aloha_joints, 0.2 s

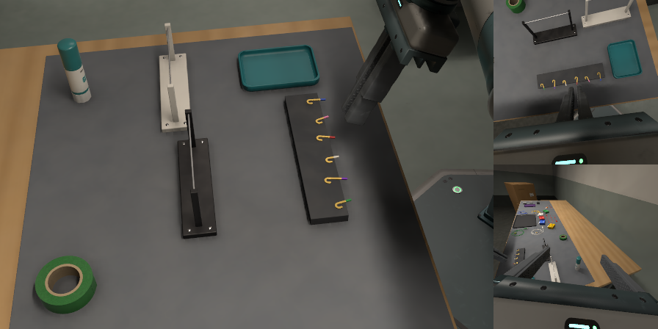R joints -13 58 61 120 -78 82 -14, 455 -530 264, 78 46 -43, 48 -87 -6, 128. L joints 85 -4 -89 126 -115 97 91, 385 -156 63, 32 -20 -93, -61 -79 -4, 8. Torso joints 604. Camera 867 205 647, -42 -50 -76, -74 67 -3
[1.486, -0.075, -1.553, 2.207, -2.014, 1.694, 1.581, 0.07, -0.219, 1.011, 1.070, 2.091, -1.354, 1.438, -0.239, 1.00, 0.604]

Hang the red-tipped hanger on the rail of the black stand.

[1.468, -0.079, -1.570, 2.200, -2.028, 1.688, 1.588, 0.07, -0.219, 1.011, 1.070, 2.092, -1.354, 1.437, -0.239, 1.00, 0.604]
